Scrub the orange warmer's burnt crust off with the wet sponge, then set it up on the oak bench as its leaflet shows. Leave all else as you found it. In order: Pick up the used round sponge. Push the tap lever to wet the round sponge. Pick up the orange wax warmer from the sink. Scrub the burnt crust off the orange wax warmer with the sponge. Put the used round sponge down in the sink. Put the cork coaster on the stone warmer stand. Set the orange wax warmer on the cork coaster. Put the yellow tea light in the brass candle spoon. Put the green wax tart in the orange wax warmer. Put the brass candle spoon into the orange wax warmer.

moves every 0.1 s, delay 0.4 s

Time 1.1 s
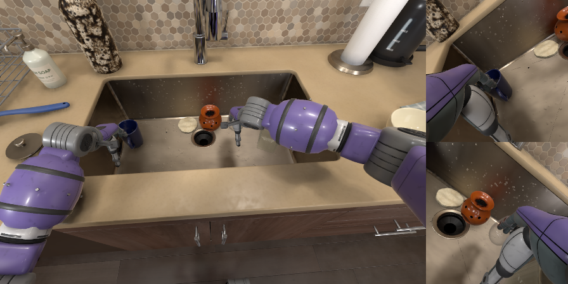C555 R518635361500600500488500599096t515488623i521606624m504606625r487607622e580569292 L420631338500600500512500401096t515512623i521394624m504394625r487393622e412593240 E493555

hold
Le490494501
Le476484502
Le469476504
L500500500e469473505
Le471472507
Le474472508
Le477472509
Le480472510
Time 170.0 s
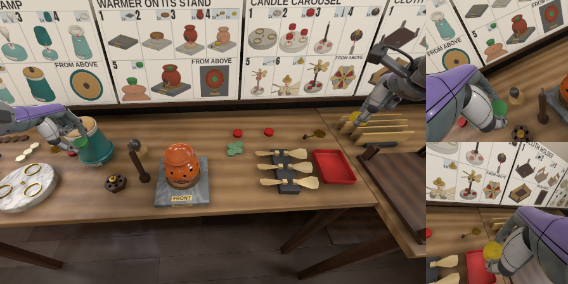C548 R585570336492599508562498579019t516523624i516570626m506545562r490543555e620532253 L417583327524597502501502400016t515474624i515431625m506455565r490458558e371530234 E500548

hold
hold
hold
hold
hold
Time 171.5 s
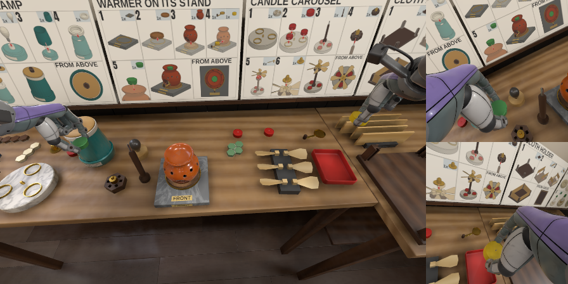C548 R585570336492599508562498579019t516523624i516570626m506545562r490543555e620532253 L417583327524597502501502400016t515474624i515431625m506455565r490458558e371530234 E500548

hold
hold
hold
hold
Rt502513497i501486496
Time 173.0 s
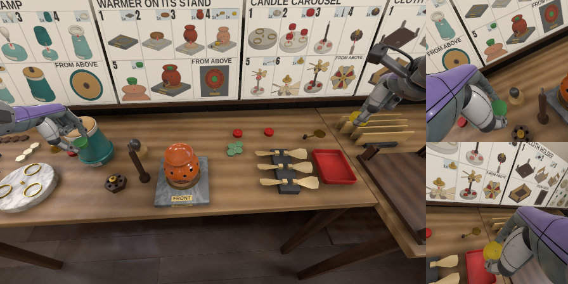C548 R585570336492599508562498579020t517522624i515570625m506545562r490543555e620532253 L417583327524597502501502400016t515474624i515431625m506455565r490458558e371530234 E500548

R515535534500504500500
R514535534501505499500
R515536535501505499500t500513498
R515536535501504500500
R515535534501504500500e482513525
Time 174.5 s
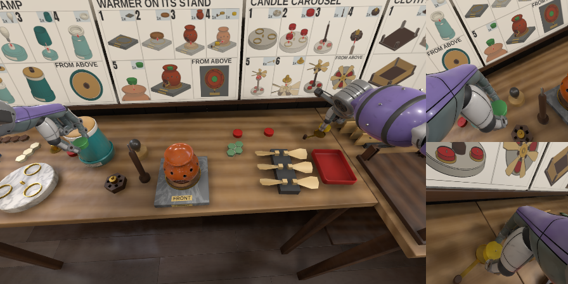C548 R604621381494599509574499567020t515522624i515569625m506545562r490543555e593553287 L417583327524597502501502400016t515474624i515431625m506455565r490458558e371530234 E500548

hold
hold
hold
hold
hold
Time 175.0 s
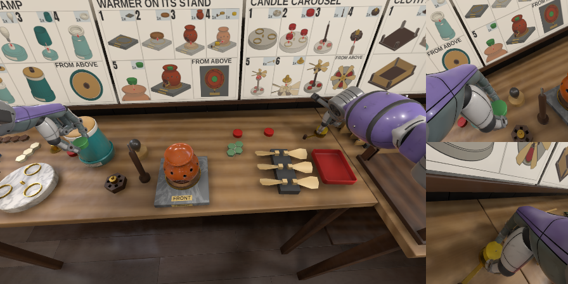C548 R605624383494599510575498567020t515522624i515569625m506545562r490543555e590555289 L417583327524597502501502400016t515474624i515431625m506455565r490458558e371530234 E500548

hold
hold
hold
hold
hold
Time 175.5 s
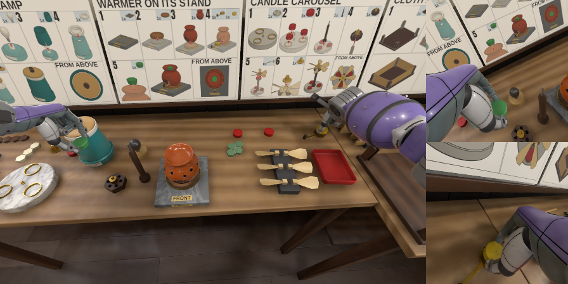C548 R605624383494599510575498567020t515522624i515569625m506545562r490543555e590555289 L417583327524597502501502400016t515474624i515431625m506455565r490458558e371530234 E500548

Re498508498
R499500501e496513497
Re495514497
Re495513497
Re495512497
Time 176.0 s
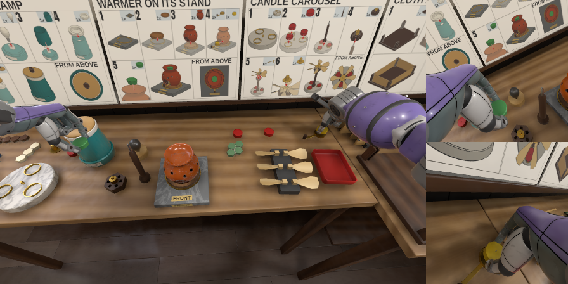C548 R605624383494599510575498567020t515522624i515569625m506545562r490543555e590556288 L417583327524597502501502400016t515474624i515431625m506455565r490458558e371530234 E500548

Re494512497
Re493512498
R500500500
hold
hold
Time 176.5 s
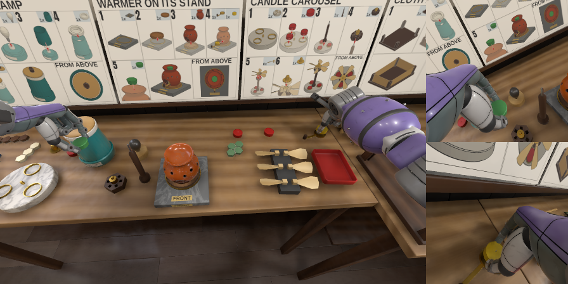C548 R604624383494599510575498567020t515522624i515569625m506545562r490543555e587563287 L417583327524597502501502400016t515474624i515431625m506455565r490458558e371530234 E500548

R500500500
hold
hold
hold
hold
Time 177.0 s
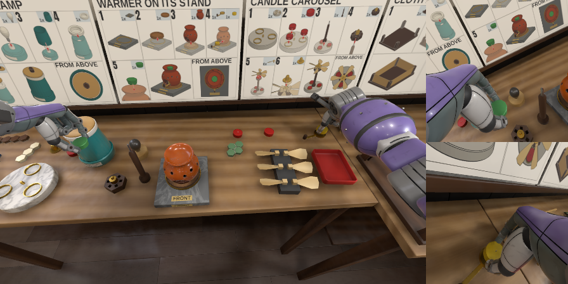C548 R604624383494599510575498567020t515522624i515569625m506545562r490543555e586565287 L417583327524597502501502400016t515474624i515431625m506455565r490458558e371530234 E500548

hold
hold
hold
hold
hold
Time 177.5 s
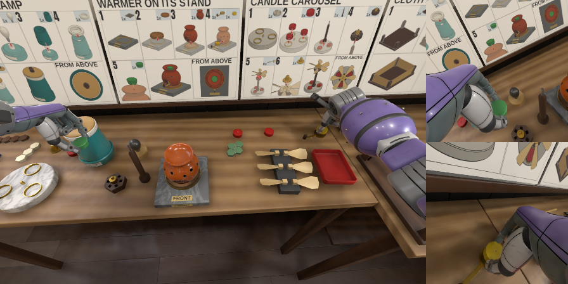C548 R604624383494599510575498567020t515522624i515569625m506545562r490543555e586565287 L417583327524597502501502400016t515474624i515431625m506455565r490458558e371530234 E500548

hold
R500505500
R501509499
R500510499
R500507500t500511497i501491498
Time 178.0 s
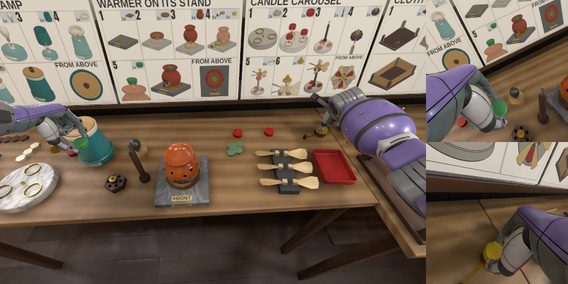C548 R604624383494599510575498567020t515522624i515569625m506545562r490543555e586565287 L417583327524597502501502400016t515474624i515431625m506455565r490458558e371530234 E500548

R500504500t500504499i501497499
Rt500499500i500501500
Rt500498500i500501500
R500500500t500498500i500501500
Rt500498500i500502500
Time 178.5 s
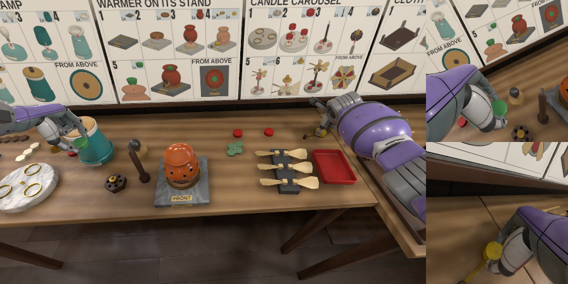C548 R604628383494599510575498567020t515522624i515570625m506545562r490543555e584566287 L417583327524597502501502400016t515474624i515431625m506455565r490458558e371530234 E500548

Rt500495500i500506500m500500502r500499502
Rt500494500i500507500m500499506r500499505
Rt500496500m500499509r500497507
Rm500499507r500498507
R500499500t500505500i500497500m500500507r500499506
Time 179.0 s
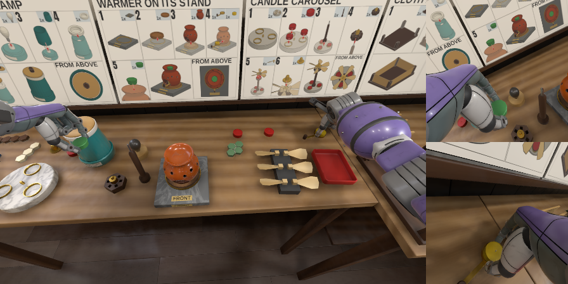C548 R605628382494599510575498567026t515518624i515573625m506545563r490543556e584566287 L417583327524597502501502400016t515474624i515431625m506455565r490458558e371530234 E500548

R498490499501502500500t500506500i500491500m500500504r500500504
R496481498501504499500i500490500
R491480496503508498500t500504500i500496500
R486484494504513497500t500504500i500497500
R483488493505516497500i500498500
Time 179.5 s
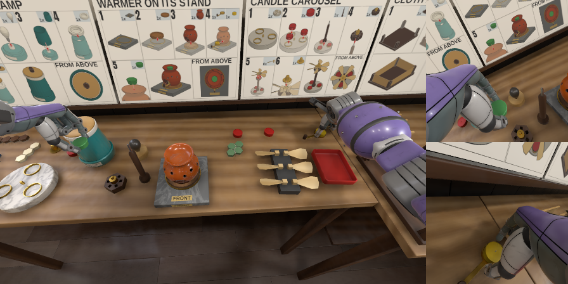C548 R604627382494599510575498566026t515518624i515575625m506543574r490540565e585566286 L417583327524597502501502400016t515474624i515431625m506455565r490458558e371530234 E500548

R482491493505517496500t500504500
R482497493505517496500i500496499
R482502493506517496500t500501500i500499500
R482508493506517496500t500503500i500497500
R483513494505516496500t501508499i501493499m500500498r500500498
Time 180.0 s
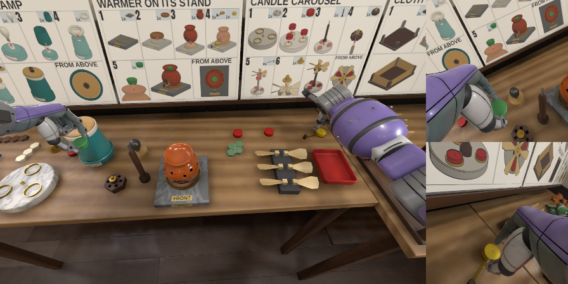C548 R598619380503598518588489546018t515523624i515569625m506543574r490540566e586568284 L417583327524597502501502400016t515474624i515431625m506455565r490458558e371530234 E500548

R485513495504513497500t500501500i500501500m500501500r500499500
R488511496503510498500t500498500r500500501
R493506497502506498500m500500501r500500501 Lt502495499
hold
hold
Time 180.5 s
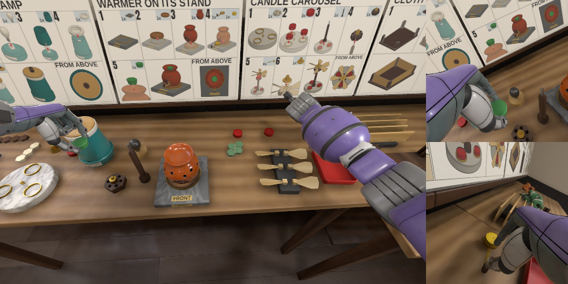C548 R590622377515596525596480518009t515529624i516563625m506543573r490540565e576573286 L417583327524597502501502400016t515474624i515431625m506455565r490458558e371530234 E500548

hold
hold
Lt499494499
hold
hold
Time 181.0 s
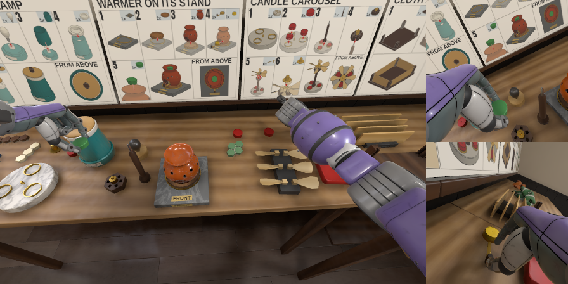C548 R588624376518595526597478513015t515525624i515568625m506544574r490540566e573574287 L417583327524597502501502400016t516475625i515432625m506455565r490458558e371530234 E500548

hold
hold
hold
hold
hold
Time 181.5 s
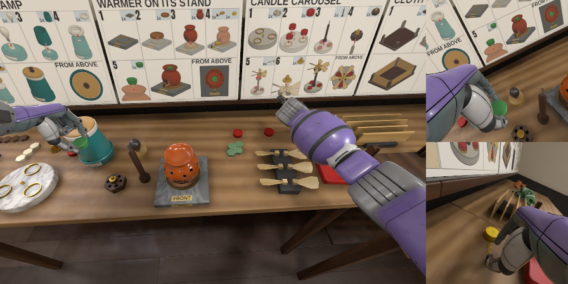C548 R588624376518595526597478513015t515525624i515568625m506544574r490540566e574574287 L417583327524597502501502400016t515475625i515432625m506455565r490458558e371530234 E500548

hold
hold
hold
hold
hold
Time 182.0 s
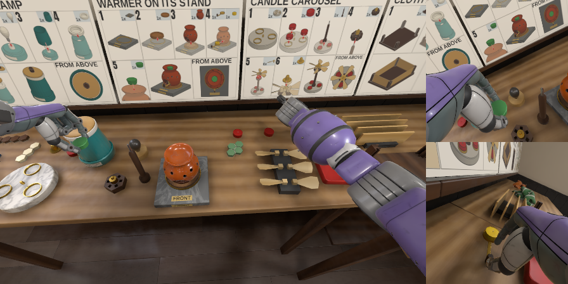C548 R588624376518595526597478513015t515525624i515568625m506544574r490540566e574574287 L417583327524597502501502400016t515475625i515432625m506455565r490458558e371530234 E500548

hold
hold
hold
hold
hold
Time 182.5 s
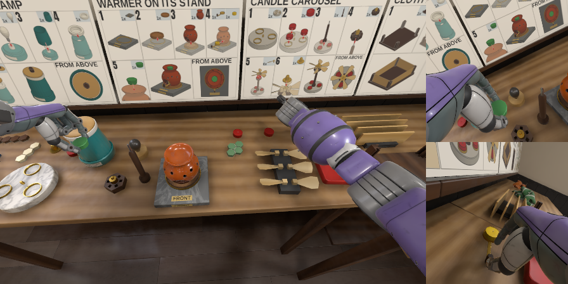C548 R588624376518595526597478513015t515525624i515568625m506544574r490540566e574574287 L417583327524597502501502400016t515475625i515432625m506455565r490458558e371530234 E500548

hold
hold
hold
hold
hold
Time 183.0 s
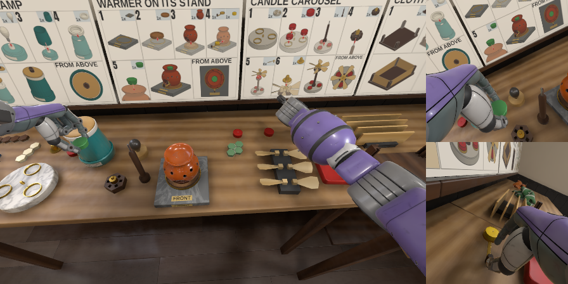C548 R588624376518595526597478513015t515525624i515568625m506544574r490540566e574574287 L417583327524597502501502400016t515475625i515432625m506455565r490458558e371530234 E500548

hold
hold
hold
hold
hold
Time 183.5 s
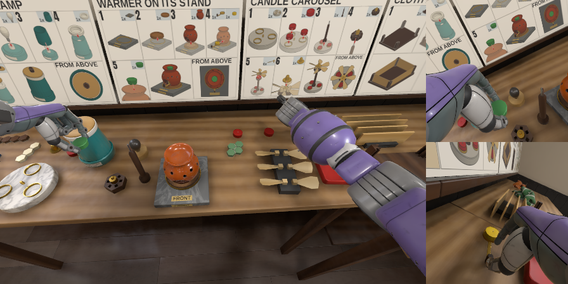C548 R588624376518595526597478513015t515525624i515568625m506544574r490540566e574574287 L417583327524597502501502400016t515475625i515432625m506455565r490458558e371530234 E500548

hold
hold
hold
hold
hold
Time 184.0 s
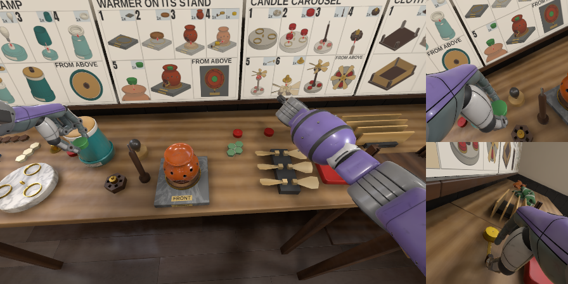C548 R588624376518595526597478513015t515525624i515568625m506544574r490540566e574574287 L417583327524597502501502400016t515475625i515432625m506455565r490458558e371530234 E500548

hold
hold
hold
hold
hold
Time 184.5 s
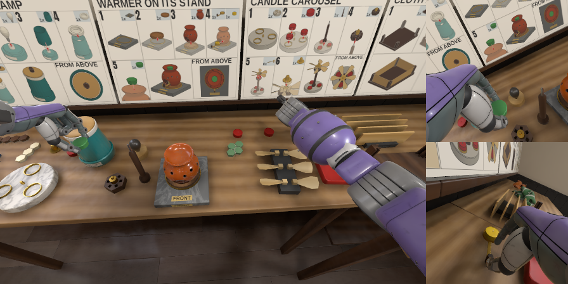C548 R588624376518595526597478513015t515525624i515568625m506544574r490540566e574574287 L417583327524597502501502400016t515475625i515432625m506455565r490458558e371530234 E500548

hold
hold
hold
hold
hold
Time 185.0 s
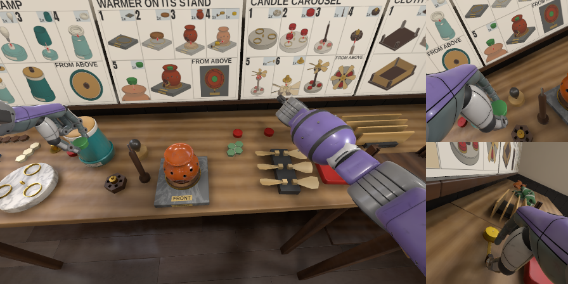C548 R588624376518595526597478513015t515525624i515568625m506544574r490540566e574574287 L417583327524597502501502400016t515475625i515432625m506455565r490458558e371530234 E500548

hold
hold
hold
hold
hold
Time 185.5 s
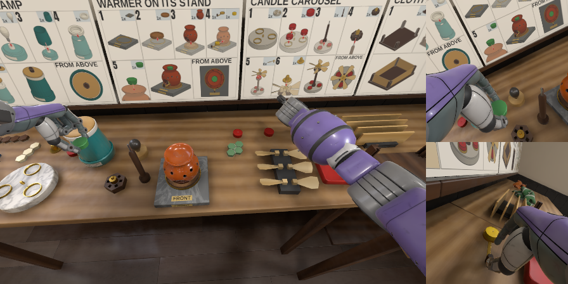C548 R588624376518595526597478513015t515525624i515568625m506544574r490540566e574574287 L417583327524597502501502400016t515475625i515432625m506455565r490458558e371530234 E500548

hold
hold
hold
hold
R500506500
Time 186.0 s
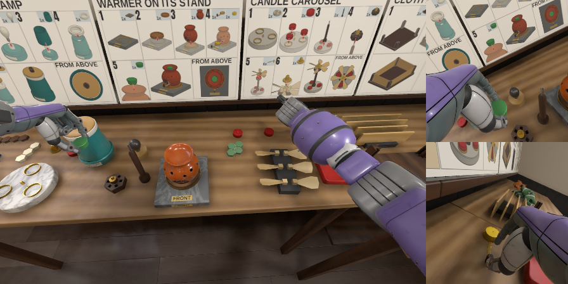C548 R588624376518595526597478513015t515525624i515568625m506544574r490540566e574574287 L417583327524597502501502400016t515475625i515432625m506455565r490458558e371530234 E500548

R500511500500500501500
R500513500
R500511500
R500507500
hold
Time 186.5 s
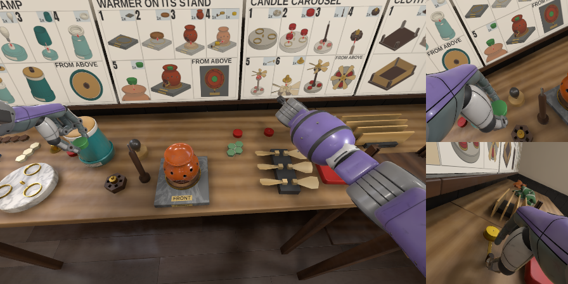C548 R588626376518595526597478513015t515525624i515568625m506544574r490540566e573575287 L417583327524597502501502400016t515475625i515432625m506455565r490458558e371530234 E500548

hold
Rt500502500i500498500
Rt500504500i500496500
hold
Rt500504500i500496500
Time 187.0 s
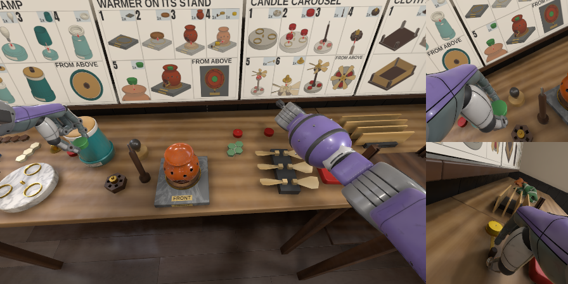C548 R588629376517595526597479513015t515526624i515568625m506544574r490540566e572575288 L417583327524597502501502400016t515475625i515432625m506455565r490458558e371530234 E500548

Rt500503500i500496500
Rt500503500i500496500
Rt500503500i500496500
Ri500496500
Rt499503500i500496500
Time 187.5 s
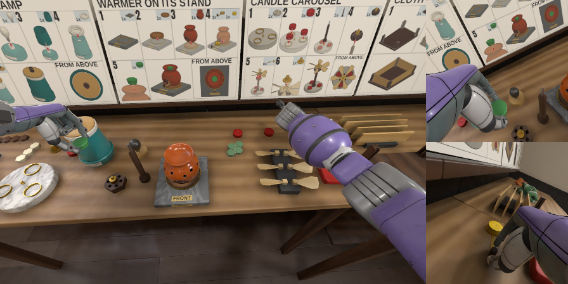C548 R588629376517595526597479513008t515531624i516563625m506543574r490540566e572575287 L417583327524597502501502400016t515475625i515432625m506455565r490458558e371530234 E500548

Rt500503500i501495500
Rt500502499i500497499
Rt501508498i502491497m500500498r500500498
Rt501514495i502486494m500500497r500500497
Rt502516495i503485494
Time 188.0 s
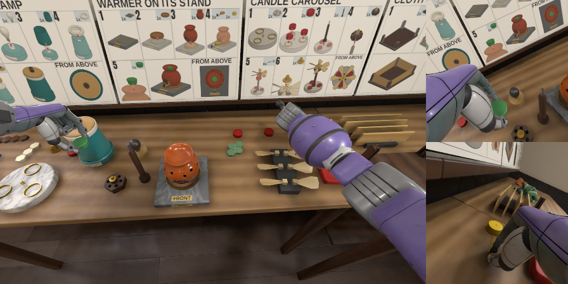C548 R588629376518595526597479513003t515533624i516559626m506543574r490540566e571575287 L417583327524597502501502400016t515475625i515432625m506455565r490458558e371530234 E500548

R500498500t502517495i503484494m500500497r500500497
R500488500m500500497r500500497
R498478499m500500497
R488474494500497500500t502515494m500500497r500500497
R476478489499493500500
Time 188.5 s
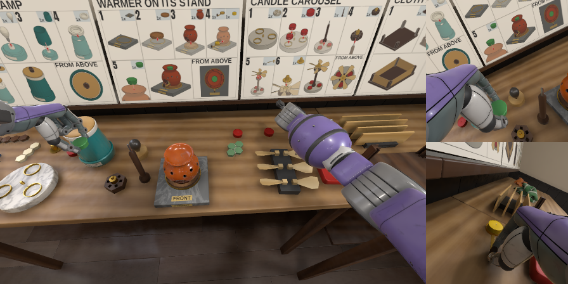C548 R588629376517595526597479513001t516535624i517557625m506544571r490540563e572575287 L417583327524597502501502400016t515475625i515432625m506455565r490458558e371530234 E500548

R463482483499488500500m500500497r500501497
R454485480500486500500
R450488478500485500500t502514495m500500497r500501498
R449488478500484500500e503506491
R449488478499484500500e501505494
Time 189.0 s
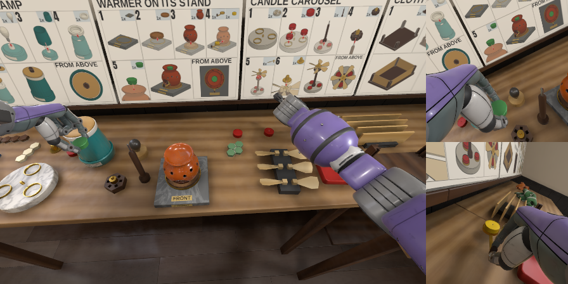C548 R578618372515595527595479522000t515536623i517558626m506544567r490540559e577576283 L417583327524597502501502400016t515475625i515432625m506455565r490458558e371530234 E500548

R450488478499485500500m500501499r500501499e498505497
R449489477499484500500e495506498
R449488477500484500500e493505499
R450490474500484500500e493505498
R454494470500484500500e494507497
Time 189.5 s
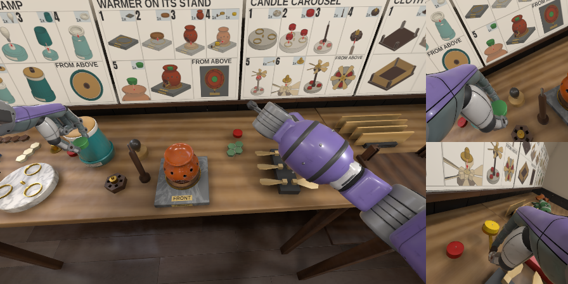C548 R552611360507595530586479547000t515536623i517558626m507544564r490542557e578581279 L417583327524597502501502400016t515475625i515432625m506455565r490458558e371530234 E500548

R458497466500484500500e496508494
R460500461499484500500t503514495r500501500e497509492
R465502458500484501500e499509489
R468506454500484501500e501510487
R471508453499485500500e501510487
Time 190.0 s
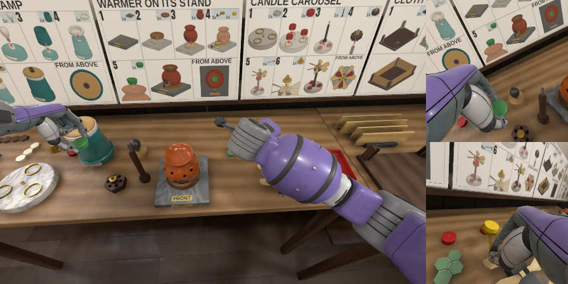C548 R527607345498595531568478570001t515536623i517558626m507545563r490542556e575584277 L417583327524597502501502400016t515475625i515432625m506455565r490458558e371530234 E500548

R471508453499485500500e498510487
R472509454500485500500e497510487
R471510452500484500500e496511487
R471509452500484500500e494510488
R472508454500485500500e491510489
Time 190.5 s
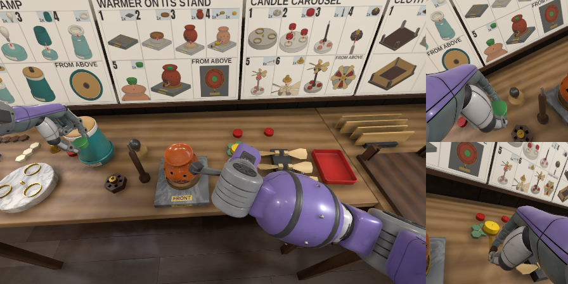C548 R510610322490595529546479586001t516536623i517558626m507545563r490543556e575589271 L417583327524597502501502400016t515475625i515432625m506455565r490458558e371530234 E500548

R471508459499487500500t504514495e487510491
R469509465499488500500e482510493
R468508479500492500500e477509497
R468508493500496501500e473508501
R470506502e472506503
